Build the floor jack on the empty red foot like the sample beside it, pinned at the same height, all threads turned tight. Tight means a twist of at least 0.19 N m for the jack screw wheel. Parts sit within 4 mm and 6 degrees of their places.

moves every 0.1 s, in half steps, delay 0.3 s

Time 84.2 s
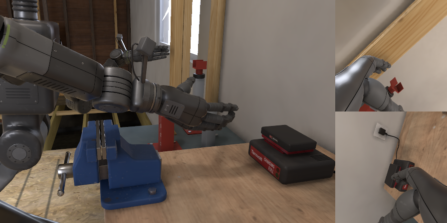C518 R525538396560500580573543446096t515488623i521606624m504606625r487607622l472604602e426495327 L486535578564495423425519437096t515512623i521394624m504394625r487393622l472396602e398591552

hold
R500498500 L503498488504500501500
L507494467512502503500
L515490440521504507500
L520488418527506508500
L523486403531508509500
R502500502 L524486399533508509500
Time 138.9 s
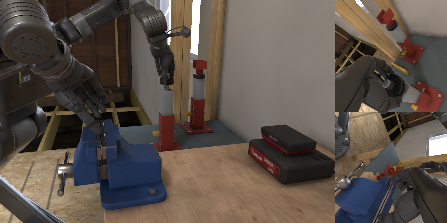C518 R464549378549586514466504594067t515506624i521588625m504588625r487589622l473589609e383519321 L500552498502600498475499403047t515482624i522421626m504420625r488427621l473412610e459481540

L498506502
L498506502
L498504502
R498498502500500500500 L498496502
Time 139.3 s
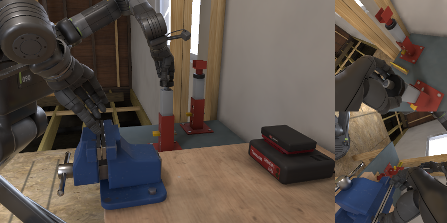C518 R464549378549586514466504594068t515506624i521588625m504588625r487589622l473589609e383519321 L500554498502600498475499403047t515482624i522421626m504420625r488427621l473412610e459481540

Ri501501500 Li498517497m501511498l500499500
hold
Ri501501500
hold
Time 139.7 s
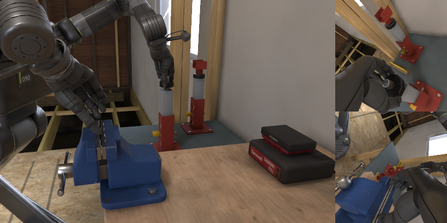C518 R464549378549586514466503594068t515506624i521589625m504588625r487589622l473589609e383519321 L500554498502600499475499403047t515482624i522421626m504420625r488427621l473412610e459482540

hold
L498496502500516500500
Ri501500500 L498496500500532500500
L496496501500542498500
L497496503500544498500
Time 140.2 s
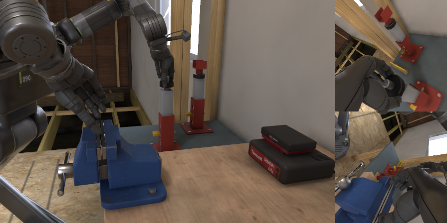C518 R464549378549586514466503594068t515506624i521589625m504588625r487589622l473589609e383519321 L500554498502600499474499403047t515482624i520421626m504420626r488427621l473412610e459481541

L497496503498542500500
L498498502498542500500
L498498500500542500500
L496496501500538500500
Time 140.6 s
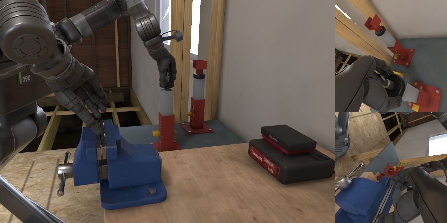C518 R464548378549586514466503594068t515506624i521589625m504588625r487589622l473589609e383519321 L500554498502600498448499414047t516482624i520421626m504421626r488427621l473412610e457482547

L496496501500526500500
hold
Ri500500499
hold
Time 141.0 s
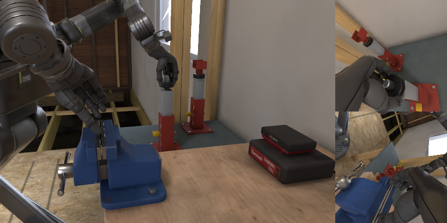C518 R464548378549586514466503594068t515506624i521589625m504588625r487589622l473589609e383519321 L499554497501600498427499431047t516482624i520421626m504421626r488427621l473412610e454483553

hold
R498476502 Lt500473493i500517497
R498452502i499500501
R498428502 L498496502
R498420502
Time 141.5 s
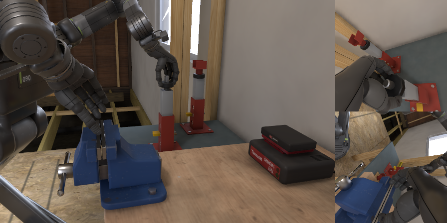C518 R464549378549586514466504594068t515506624i521589624m504588625r487589622l473589609e383519321 L499554497501600498426499433047t516482624i520421626m504421626r488427621l473412610e454483553

R498428502i500499500
R498446502
R496468501
hold
